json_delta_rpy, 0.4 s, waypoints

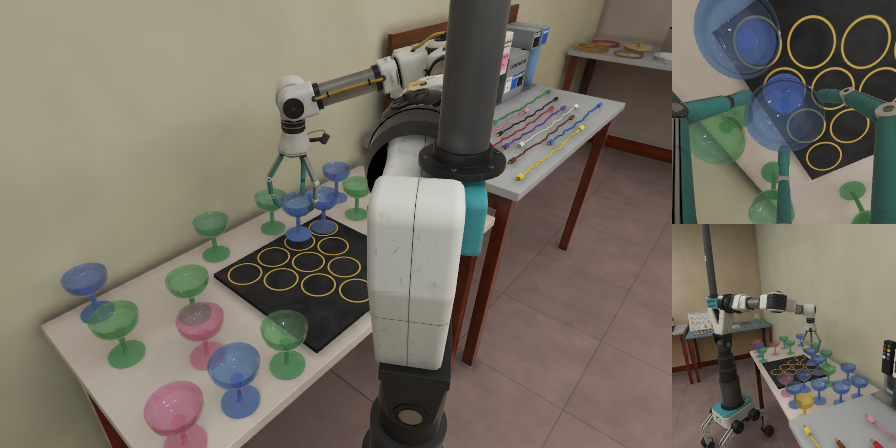R 354 -571 147, 0 0 -100, 0 100 0, 84, tips 0 -48 200, 42 25 199, -43 25 199. Base. Camera 20 450 771, 18 -82 -55, -98 -22 0

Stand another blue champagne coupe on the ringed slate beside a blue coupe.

{"arm": {"position": {"x": 0.0, "y": -1.8, "z": -17.8}, "grip": 0.40, "thumb": {"thumb_x": 0.0, "thumb_y": 5.0, "thumb_z": -0.3}, "index": {"index_x": -7.0, "index_y": -4.4, "index_z": -0.8}, "middle": {"middle_x": 6.9, "middle_y": -4.0, "middle_z": -0.7}}, "base": {"forward": 0.0, "left": 0.5, "turn_left": 0.0}}
